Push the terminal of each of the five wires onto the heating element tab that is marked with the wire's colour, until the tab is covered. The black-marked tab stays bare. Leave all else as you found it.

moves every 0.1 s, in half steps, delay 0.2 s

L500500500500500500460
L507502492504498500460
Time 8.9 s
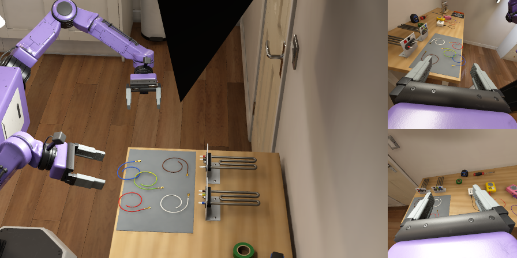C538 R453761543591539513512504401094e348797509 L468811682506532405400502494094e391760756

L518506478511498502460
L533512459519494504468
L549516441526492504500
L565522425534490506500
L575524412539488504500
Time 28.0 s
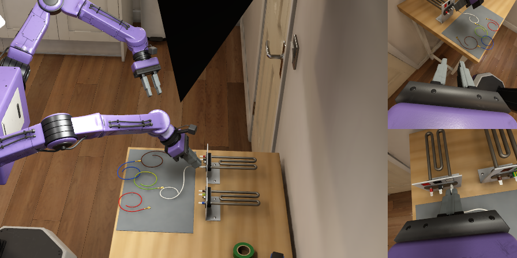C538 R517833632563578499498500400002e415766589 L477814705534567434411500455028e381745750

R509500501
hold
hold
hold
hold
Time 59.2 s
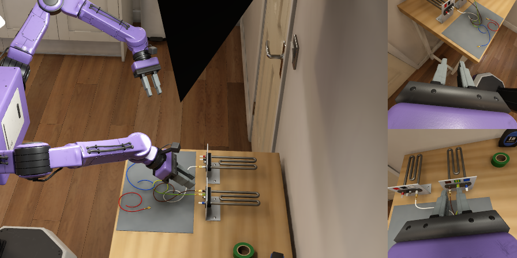C538 R511823601575566504506499400022e406760551 L477814705534567434411500455028e381745750

R416502597498454520500
R411504601499454518500
R407508603499454513500
R403512606498452511500
R403516606500452507500 L499500502
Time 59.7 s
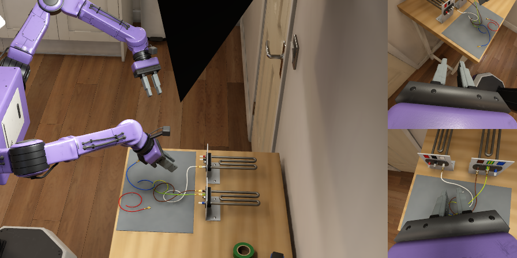C538 R495822620560577522534501406022e404758550 L477814705534567434411500455028e381745750

R402518607501452505500
R402522607502454504500
R411534596502456501500 L500500500
R427550578502462501500
R450564554502472501500
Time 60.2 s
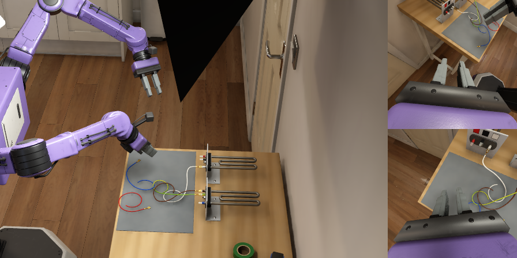C538 R475825641545580539563503422022e405759552 L477814705534567434411500455028e381745750

R472570532
R489562515502492501500
R497548505
R499530502
hold
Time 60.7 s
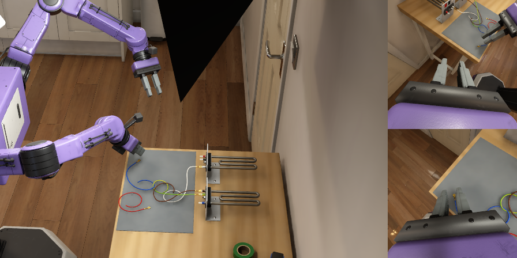C538 R465837652537580547576504435022e409764555 L477814705534567434411500455028e381745750

hold
hold
hold
R500500500500500500488
R502504501500498500500
R504508500500496500500
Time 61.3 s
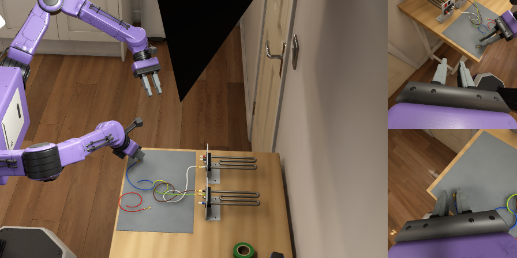C538 R465841652537580548576504435022e410766556 L477814705534567434411500455028e381745750

R503512499
R500514500
R498516499
R497516501
R500514500
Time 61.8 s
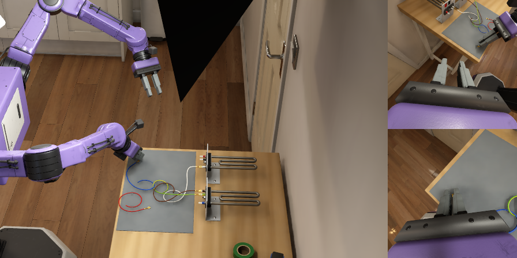C538 R466842652536580549577504436010e411767556 L477814705534567434411500455028e381745750

R500514500
R500510500
R500508500
R500506500
hold
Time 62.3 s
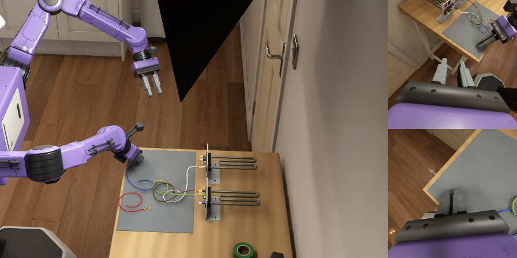C538 R466845652536580549577504436010e412768556 L477814705534567434411500455028e381745750

R498506499
R500500500
hold
hold
hold
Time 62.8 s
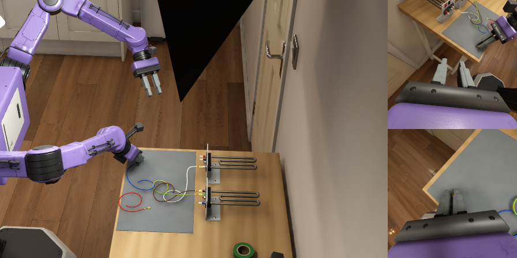C538 R466846652536580549577504436010e412768556 L477814705534567434411500455028e381745750

hold
hold
R500500500500500500490
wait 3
R500484500500504500500
R503466499497508501500
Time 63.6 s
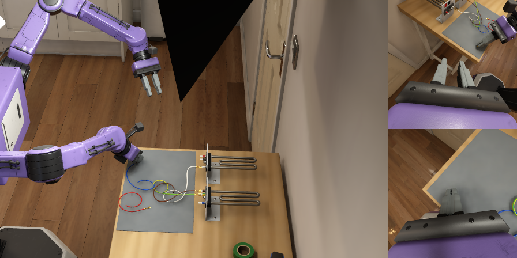C538 R466846652536580549577504436002e412768556 L477814705534567434411500455028e381745750

R504440498496512502500
R510424492495518504500
R523416472495528504500
R539420449493536505500
R556438420493542505500
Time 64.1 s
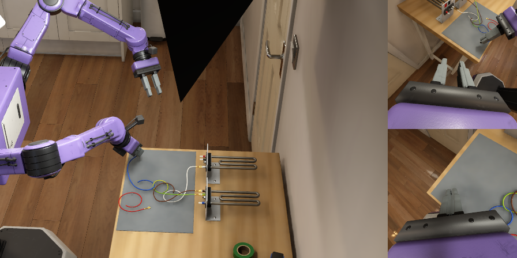C538 R467837651538581544572504431002e410764557 L477814705534567434411500455028e381745750

R569458399494544506500
R575476384494546506500
R578486379495546504500
R579492377495546501500
R577496376496544500500
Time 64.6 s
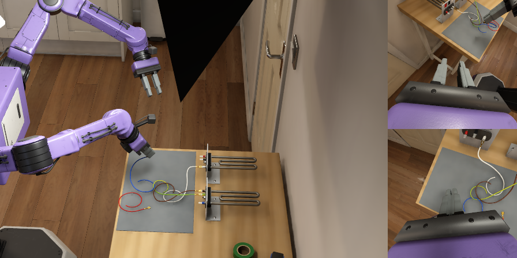C538 R479826634546584529549503413002e405758554 L477814705534567434411500455028e381745750

R577500376498544496500
R576506375497544494500
R576508378498542492500
R575512380499540490500
R572516394499536490500
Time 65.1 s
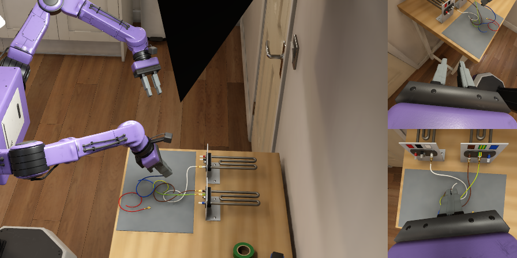C538 R494826609553584512521501402002e404759550 L477814705534567434411500455028e381745750

R565522408498530492500
R557530438499520495500
R547536463499512497500
R537536485
R527530493
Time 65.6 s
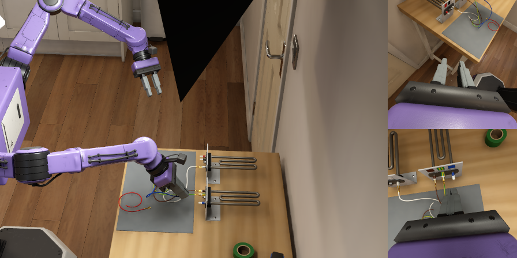C538 R508830591558581500499500400002e406763549 L477814705534567434411500455028e381745750

R519522499
R512514500
R506510501
hold
R502502501
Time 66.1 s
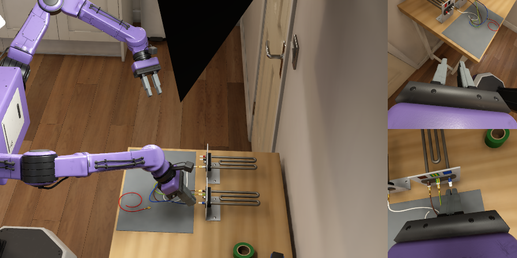C538 R513835589558581499498500400002e409768552 L477814705534567434411500455028e381745750

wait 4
R507492500
R513484501
R516484500
R516490500
hold
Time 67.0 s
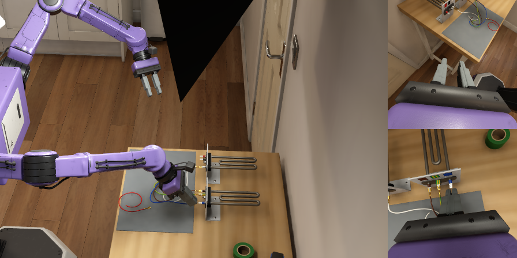C538 R514835589559581499498500400002e410768553 L477814705534567434411500455028e381745750

hold
R503498499
hold
hold
hold
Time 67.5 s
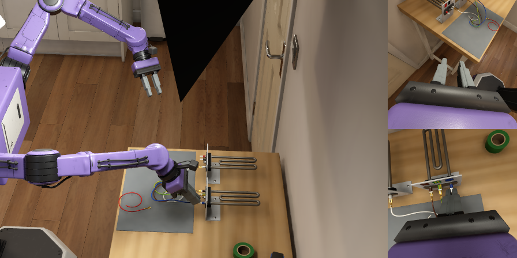C538 R516834589559581499498500400002e411769554 L477814705534567434411500455028e381745750

hold
R503500499
R504500500
R507500500
R509500501
R509500501
R507500500
hold
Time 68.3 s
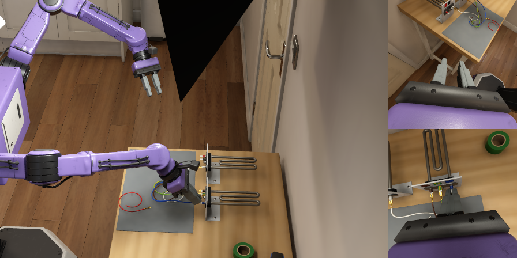C538 R517834589558581499498500400002e411769555 L477814705534567434411500455028e381745750

hold
hold
R508500498499500481500
R511500497498500464500e486480485
R511500497498500452500e483478481
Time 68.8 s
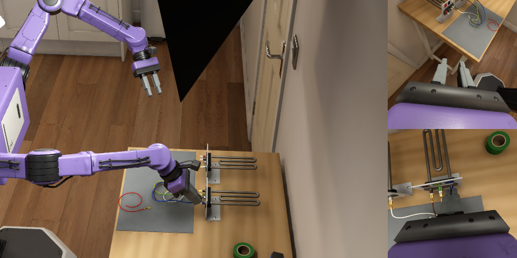C538 R517834589558581499498500400002e412770555 L477814705534567434411500455028e381745750

R511500497498500448500e486486480
R507504500500500449500
R507506500499498458500
hold
hold
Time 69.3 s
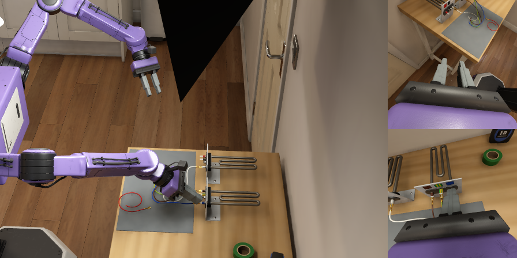C538 R518832589579561497497499400000e409767551 L476814705534567434411501455028e381745750

R502512501
hold
R503512499
R503502499500500500500
hold
hold
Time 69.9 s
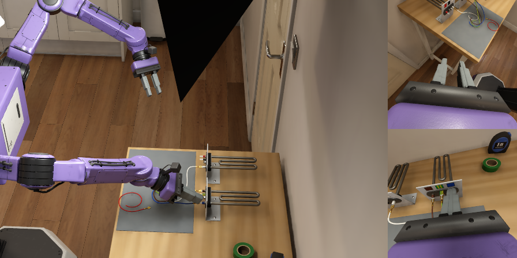C538 R519832589586551498498499400000e408768549 L476814705534567434411500455028e381745750

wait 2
R500500500
R500498500501500503515
R497498498500500507500
R494496499502500513500
R488496500502500517500
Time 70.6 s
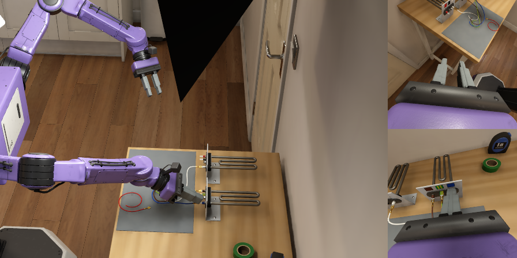C538 R519832589586551498498499400009e408768549 L477814705534567434411500455028e381745750

R487498502502500520500
R490500501502498517500
hold
R497502501
hold
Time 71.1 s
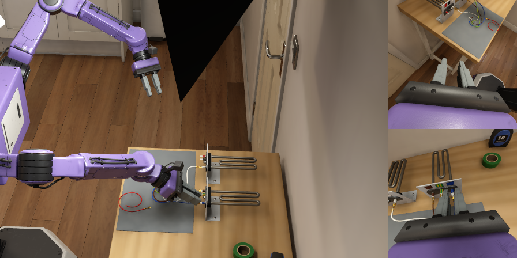C538 R517831589580560498498500400015e408765550 L477814705534567434411500455028e381745750

hold
R497504501500500500495
R497508501
R498510499
R500508500
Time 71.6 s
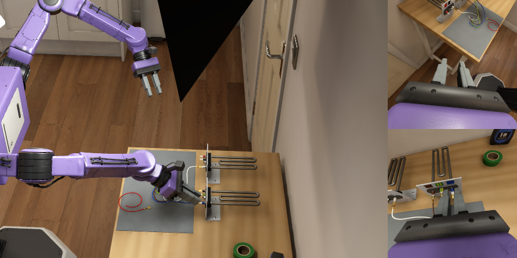C538 R517832589579562499499500400010e408765550 L477814705534567434411500455028e381745750

hold
hold
hold
R500500500500500500490
hold
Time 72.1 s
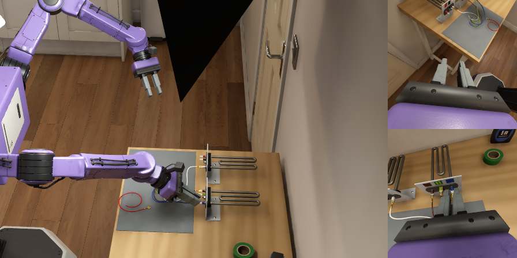C538 R517833589579562499499500400010e408765550 L477814705534567434411500455028e381745750

hold
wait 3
R505500499
R510502499
R514502499
R520502498499502495500
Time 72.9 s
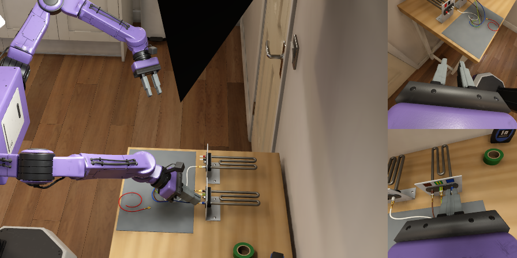C538 R517833590578562499499500400003e408765550 L477814705534567434411500455028e381745750

R520502498499502486500
R518502497498500476500
R518500497500500468500
R518500497500500465500 L505504499
R520500498500500472500
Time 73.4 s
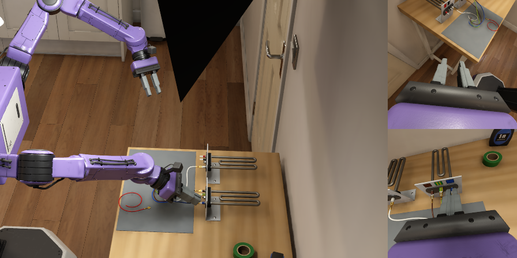C538 R517833589582557498498500400003e408767551 L476814705534567434411501455028e381745750

R524502498
R527502497
R532502498
hold
R532500498
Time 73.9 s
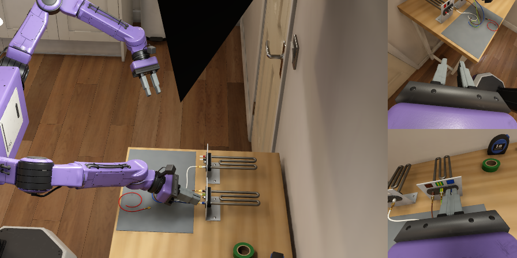C538 R517833589589546498498500400002e408770547 L476814705534567434411501455028e381745750

R532498498
hold
R527498497
hold
hold
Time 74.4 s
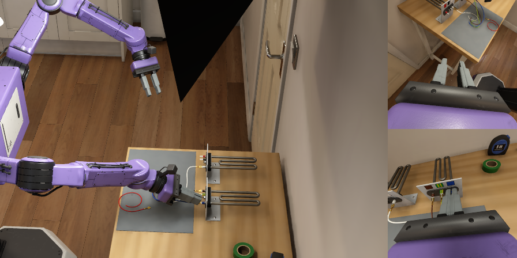C538 R518832589589546498498500400002e408770548 L476814705534567434411501455028e381745750

R514498499
R505498499 L506504501
R497500501
R493500500
R492500502
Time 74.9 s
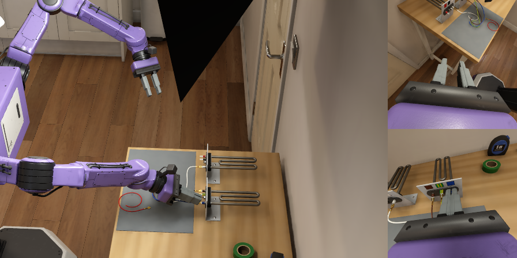C538 R518832589589546498498500400002e408770547 L477814705534567434411500455028e381745750

hold
R491500499
hold
hold
hold
R496502500501500503511
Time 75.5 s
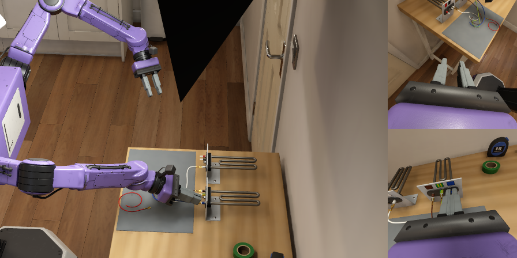C538 R518832589590544498498500400002e408771546 L477814705534567434411500455028e381745750

R497500501500500504500
R495486501500500512500
R487470502500498523500
R470458503500496535500
R450452506499490541509
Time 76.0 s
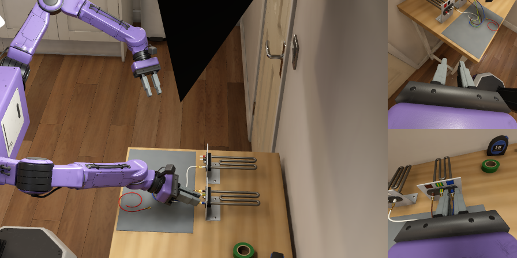C538 R517832589588547498498500400013e407770546 L477814705534567434411500455028e381745750

R428458509498482543500
R410470512498474543500
R391484515498466538500e442462457
R377496516497462533500
R366508519498458524500
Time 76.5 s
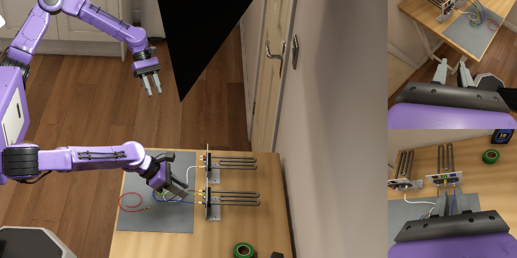C538 R505824590573568505508499400022e400757546 L477814705534567434411500455028e381745750

R364524518498458515500
R390552517499464509500
R423576513500474504500
R460588509500484504500
R483584509
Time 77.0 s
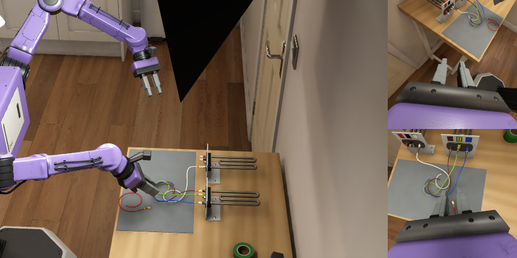C538 R481828594560577521534500406022e388755533 L477814705534567434411500455028e381745750

R497566505
R500546504500498500500
R500526500
hold
R500504500
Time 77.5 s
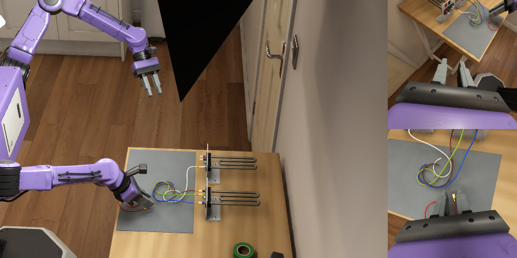C538 R478842595558578524539500408022e390760532 L477814705534567434411500455028e381745750

hold
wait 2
R500502500500500500488
R501506498
R501512498
R499514497
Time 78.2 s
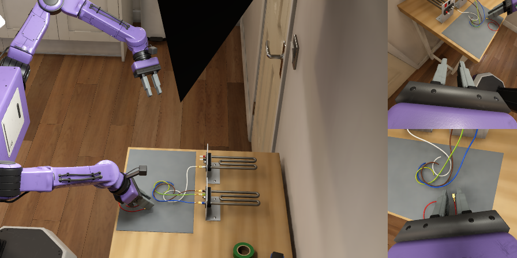C538 R478843595558578525539500408010e391761532 L477814705534567434411500455028e381745750

R498514499
R498510499
R500506500
R500504500
R500504500
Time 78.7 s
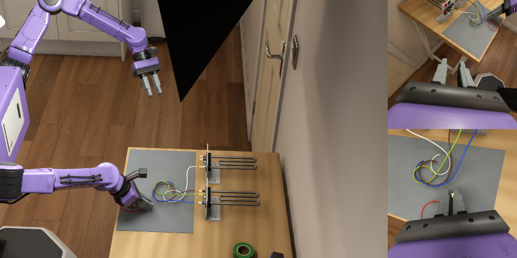C538 R478845595558578525539500408010e392762532 L477814705534567434411500455028e381745750

R500504500
R500506500
R500500500
hold
hold
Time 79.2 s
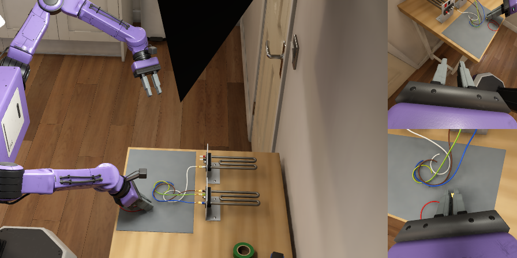C538 R478846595558578525539500408010e392762532 L477814705534567434411500455028e381745750

hold
hold
hold
R500500500500500500490
hold
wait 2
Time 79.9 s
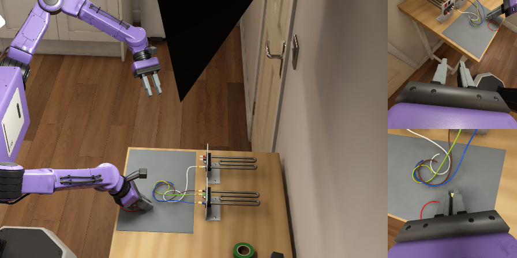C538 R478846595558578525539500408003e392762532 L477814705534567434411500455028e381745750

R500484500499502502500
R500464500499504502500
R501438503498506503500
R504422509500508504500
R510412531499514506500
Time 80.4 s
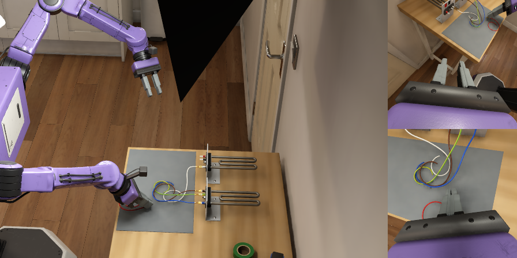C538 R478843595557578524538500407002e391761532 L477814705534567434411500455028e381745750

R518412557498518508500
R527426588498520508500
R535446611496522507500
R538464624497522505500
R544474630499524502500
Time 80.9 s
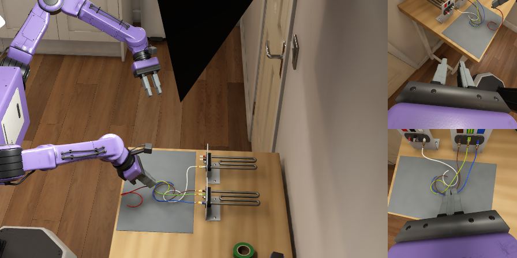C538 R481826604556581517528501404002e392753539 L477814705534567434411500455028e381745750

R555484627500524500500
R567494623500524496500
R579508614502524492500
R587518604502522489500
R587524588503520488500
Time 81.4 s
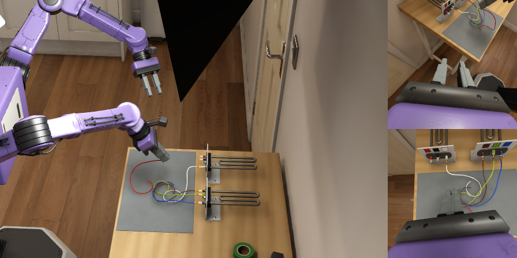C538 R492822629556582506511500401002e405750565 L477814705534567434411500455028e381745750

R583530572500516488500
R569536548501512491500
R558538527
R542536511
R532530500
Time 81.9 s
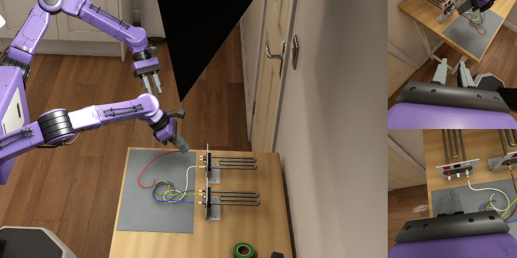C538 R508828645561579499499500400002e414762589 L477814705534567434411500455028e381745750

R523522497
R515514497
hold
R504504498
hold
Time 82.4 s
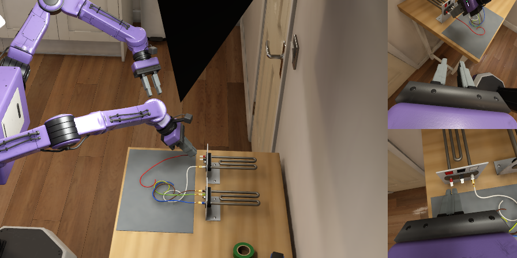C538 R513833646562578499498500400002e416770594 L477814705534567434411500455028e381745750

R501502498
hold
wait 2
R507498500
R515498497
R518498497
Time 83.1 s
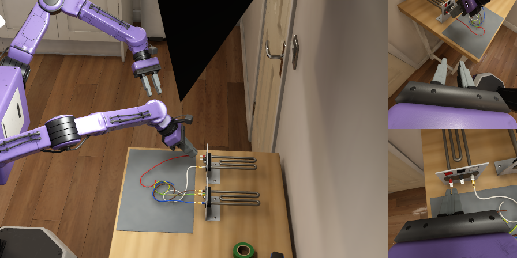C538 R514834646562578499498500400002e416771594 L477814705534567434411500455028e381745750

R517498498
R512500500
hold
hold
hold
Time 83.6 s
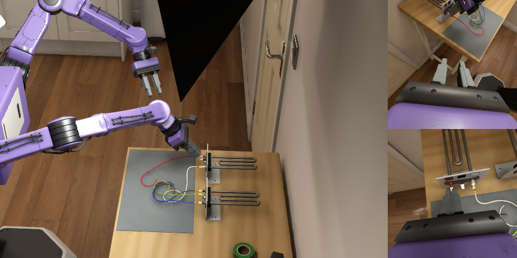C538 R517833645562578499498500400002e417774596 L477814705534567434411500455028e381745750

hold
R503498499
R504498500
R507500500
R509500501
R509502501
R508500498
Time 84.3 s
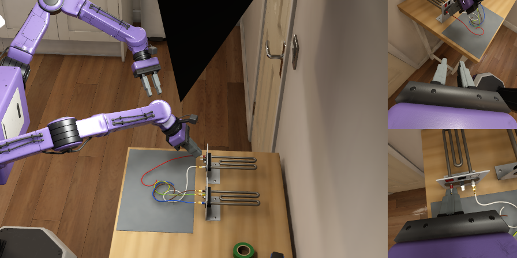C538 R518833645562578499498500400002e417775597 L477814705534567434411500455028e381745750

R507500500
hold
hold
hold
R508500498499500481500
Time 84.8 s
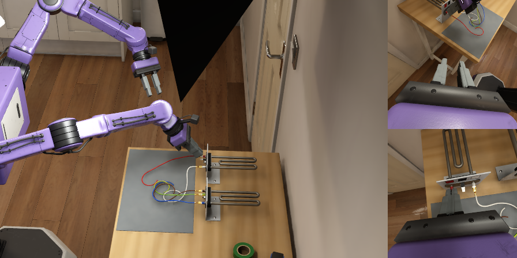C538 R518833645562579499498500400002e417777598 L477814705534567434411500455028e381745750

R511500497500500465500
R513500498499500451500e488452493
R513500498498500448500
R513500498498500448500
R515500497499500451500
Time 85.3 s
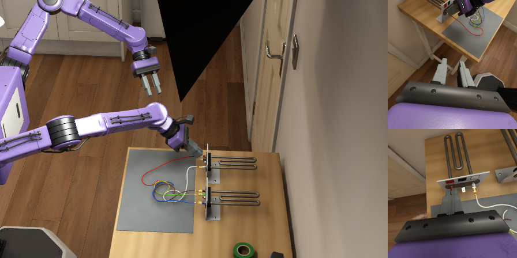C538 R519833646572569498498500400002e416772596 L476814705534567434411500455028e381745750

R520502498501498463500
R525502496
R530502497
R534502497
hold
